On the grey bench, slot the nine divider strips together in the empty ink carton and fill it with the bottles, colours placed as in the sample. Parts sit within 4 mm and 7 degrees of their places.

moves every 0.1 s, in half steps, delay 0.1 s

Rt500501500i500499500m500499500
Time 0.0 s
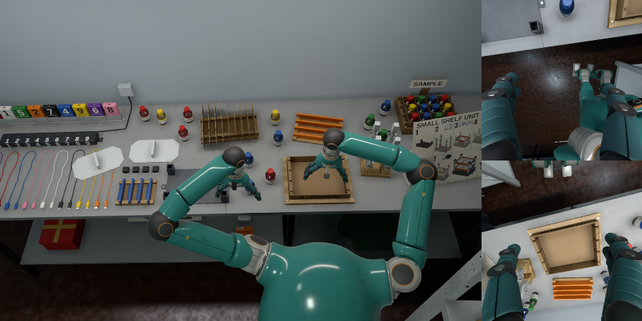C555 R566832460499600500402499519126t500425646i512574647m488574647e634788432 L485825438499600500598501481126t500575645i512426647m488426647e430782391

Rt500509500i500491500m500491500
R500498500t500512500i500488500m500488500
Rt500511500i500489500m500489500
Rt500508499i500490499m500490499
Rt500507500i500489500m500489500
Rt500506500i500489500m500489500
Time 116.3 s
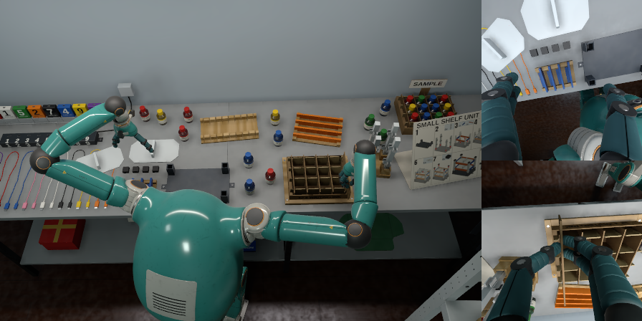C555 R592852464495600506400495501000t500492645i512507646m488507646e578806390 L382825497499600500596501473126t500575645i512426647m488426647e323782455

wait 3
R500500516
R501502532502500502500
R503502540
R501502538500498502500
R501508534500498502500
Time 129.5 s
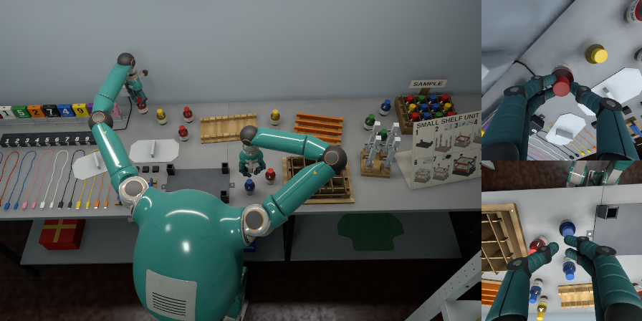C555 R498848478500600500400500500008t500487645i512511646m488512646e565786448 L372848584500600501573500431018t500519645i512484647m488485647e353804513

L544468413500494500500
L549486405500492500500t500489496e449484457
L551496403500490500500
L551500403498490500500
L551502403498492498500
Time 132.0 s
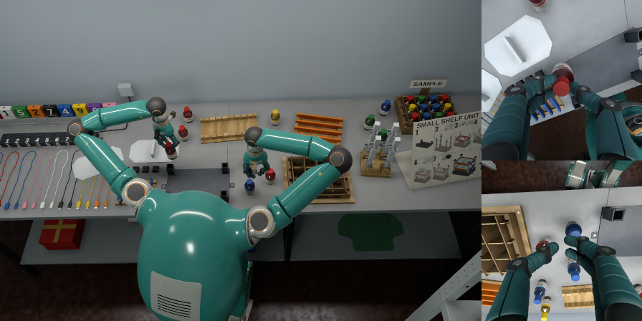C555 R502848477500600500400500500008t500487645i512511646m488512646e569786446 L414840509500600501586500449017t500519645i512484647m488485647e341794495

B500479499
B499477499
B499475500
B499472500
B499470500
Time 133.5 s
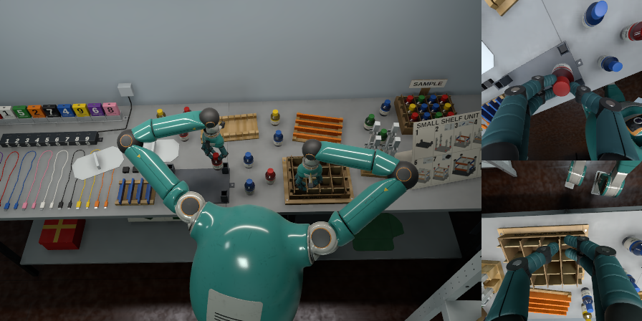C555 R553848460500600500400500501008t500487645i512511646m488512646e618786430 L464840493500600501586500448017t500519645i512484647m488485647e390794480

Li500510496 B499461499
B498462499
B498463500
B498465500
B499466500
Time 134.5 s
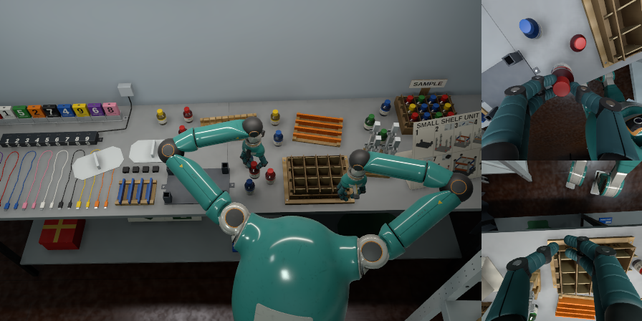C555 R590848448500600500400500501008t500487645i512511646m488512646e656786417 L501840481500600501585501448017t500519645i512484647m488485647e428794468

B499476500
B499479500
B499481499
B499484499
B499487500
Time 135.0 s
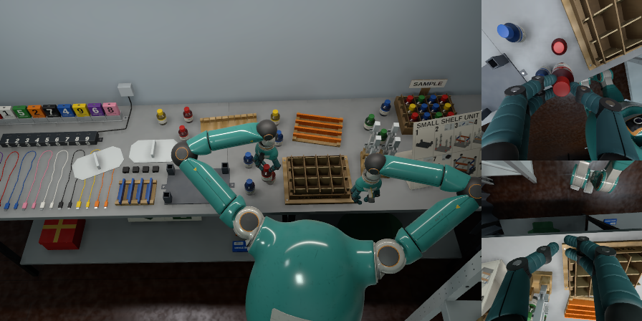C555 R602848444500600500400500501008t500487645i512511646m488512646e668786413 L513840477500600501585501448017t500519645i512484647m488485647e440794464

B500490500
B500492500
B500495500
hold
B505496495
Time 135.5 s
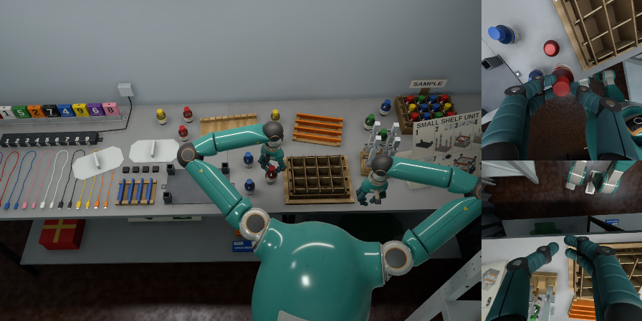C555 R606848442500600500400500501008t500487645i512511646m488512646e673786411 L517840476500600501585501448017t500519645i512484647m488485647e445794462

B514489486
B524481477
B533474469
B538470463
B541468460
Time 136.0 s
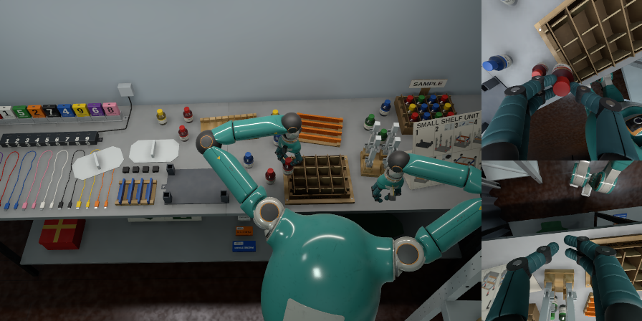C555 R623848446500600500400500509008t500487645i512511646m488512646e685786410 L538840486500600501581500441017t500519646i512484647m488485647e461794476

B541467460
B538469462
B533473467
B526479474
B518486483
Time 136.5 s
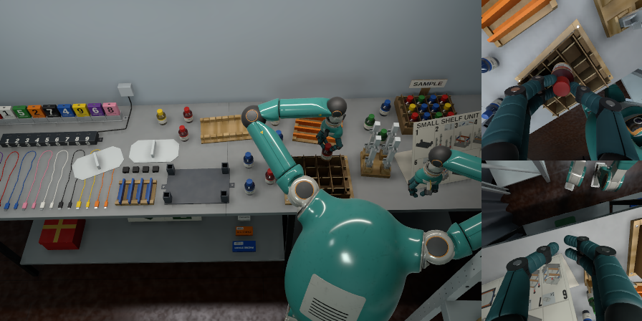C555 R657848449500600500403500523008t500487645i512511646m488512646e713786404 L577840501500600501572501430017t500519646i512484647m488485647e501794502

B508494492
hold
Li500511495m500506498
hold
hold
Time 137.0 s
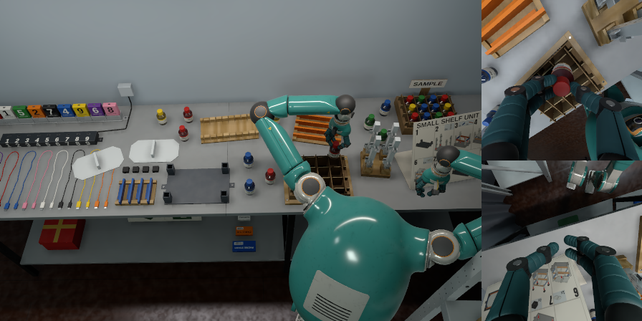C555 R660848449500600500403500525008t500487645i512511646m488512646e719786402 L582840502500600501570500429017t500519646i512485646m488485647e510794507

hold
hold
hold
L508506498
L516512496
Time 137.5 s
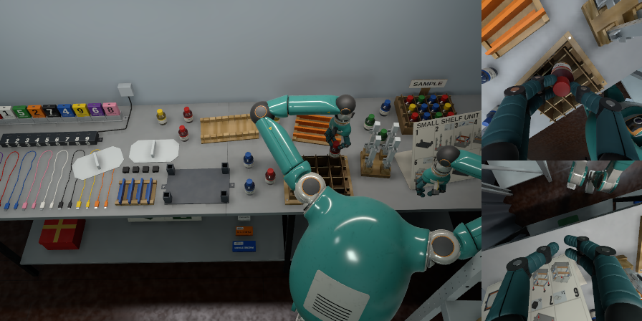C555 R661848449500600500403500525008t500487645i512511646m488512646e719786402 L583840503500600501570500429017t500519646i512485646m488485647e510794507

L512510496
hold
L500500498
hold
hold
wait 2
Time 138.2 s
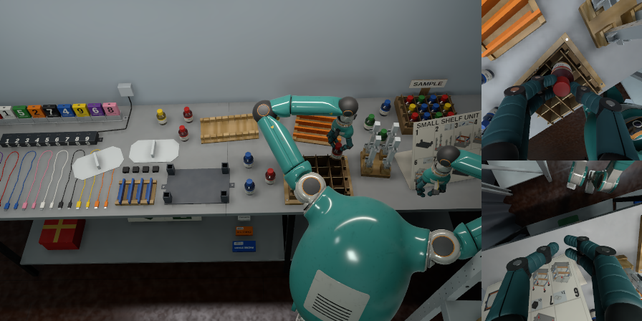C555 R661848449500600500403500525008t500487645i512511646m488512646e719786402 L585842502500600501570500429017t500519646i512485646m488485647e512794508

L502514496498500502500
L504528492498500504500
L502528494498500504500
L502522498
L500522500
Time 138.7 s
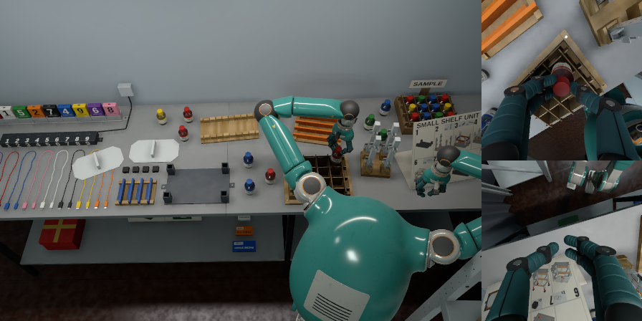C555 R661848449500600500403500525008t500487645i512511646m488512646e719786402 L586847501498600499570501429017t500519646i512485646m488485647e513795510

L500522500
L500528500
L500534500
L500538500
L500540500
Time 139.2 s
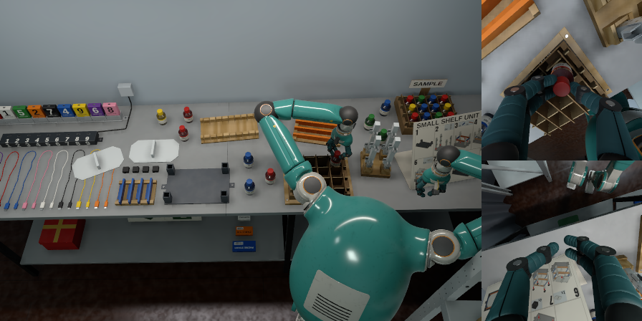C555 R661848449500600500403500525008t500487645i512511646m488512646e719786402 L586855501498600499570501429017t500519646i512485646m488485647e513798511

L498536500
L498530500
L500524500
L500518500e502498500
L500510500
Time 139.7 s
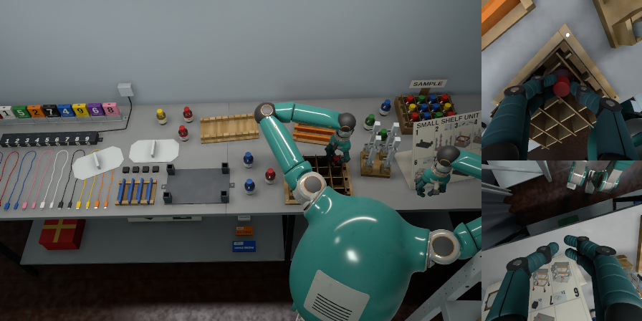C555 R661848449500600500403500525008t500487645i512511646m488512646e719786402 L586864501498600499570501429017t500519646i512485646m488485647e513801512

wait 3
Lt500495498i500505498m500503499
Lt500499500i500501500m500501500
Lt500502500i500499500m500498500
Lt500503500i500497500m500497500
L500500500t500504500i500496500m500496500
Lt500507500i500492500m500489500
Lt500505500i500492500m500491500
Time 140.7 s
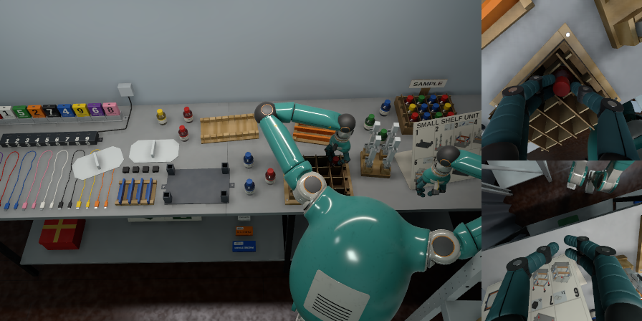C555 R661848449500600500403500525008t500487645i512511646m488512646e719786402 L586865501498600499570501429023t500522646i512482646m488483647e513800512

Li500494500
hold
hold
L500490504
L502472510
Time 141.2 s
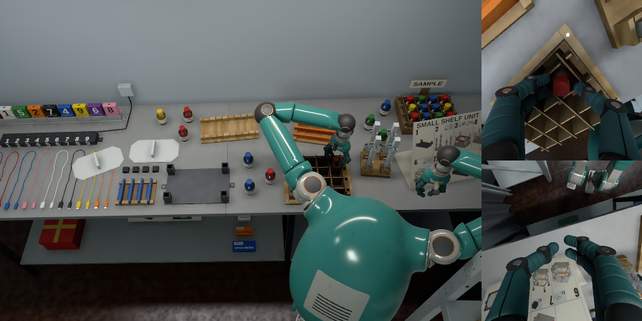C555 R661848449500600500403500525008t500487645i512511646m488512646e719786402 L586865501498600499570501429036t500527646i512474646m488474647e513800512

L507464530
L512468560
L518478585
L519490597
L525498597502500500500e534502515
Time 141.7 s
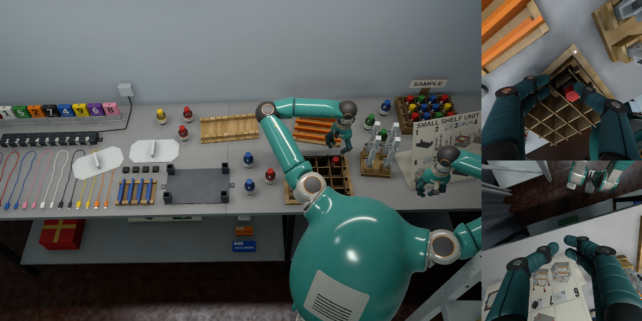C555 R661848449500600500403500525008t500487645i512511646m488512646e719786402 L588857513498600499570500429036t500527646i512474646m488474647e515800512

L538500593
L552500585
L562502578
L570500572
L576500564504500498500
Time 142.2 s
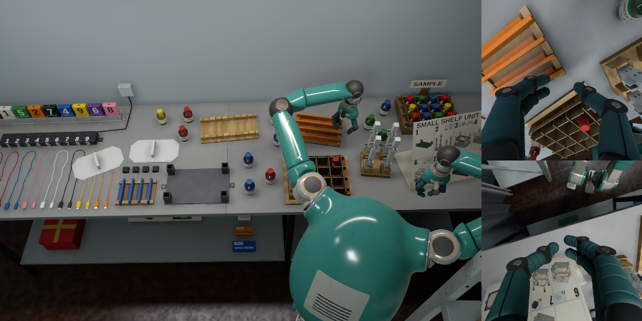C555 R661848449500600500403500525008t500487645i512511646m488512646e719786402 L600857538498600499570500429036t500527646i512474646m488474647e530802518

L583500556e594504510
L589500552e604502503
L587500544
L579500538
L563498530
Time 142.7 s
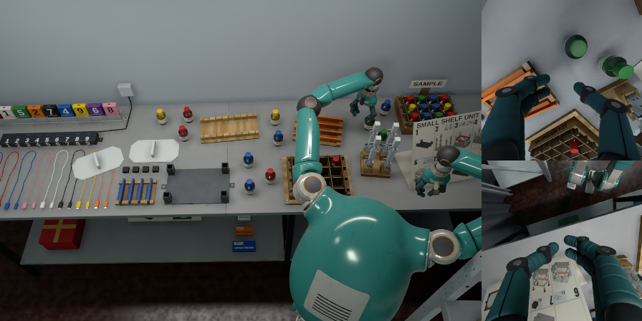C555 R661848449500600500403500525008t500487645i512511646m488512646e719786402 L623857554499600499570500429036t500527646i512474646m488474647e557804521

L544498519
L526500511
hold
hold
hold
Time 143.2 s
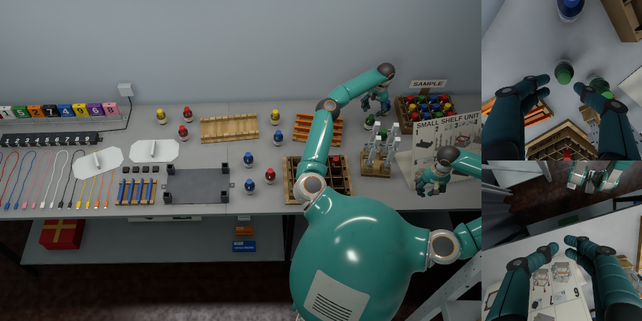C555 R661848449500600500403500525008t500487645i512511646m488512646e719786402 L634857559499600499570500429036t500527646i512474646m488474647e572806518

hold
hold
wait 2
L504512496
L506524494
L504534494
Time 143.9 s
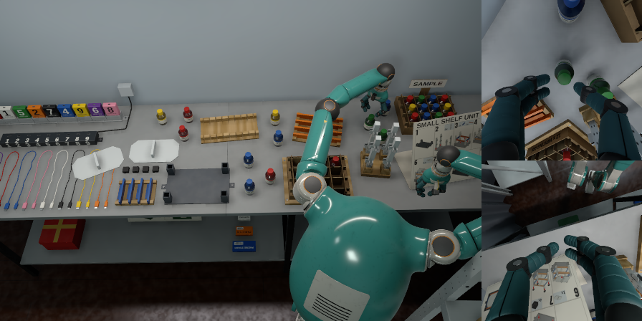C555 R661848449500600500403500525008t500487645i512511646m488512646e719786402 L634858558500600500570500429036t500527646i512474646m488474647e572806518

L502536498
L500532500
L500522498
L500512500
hold
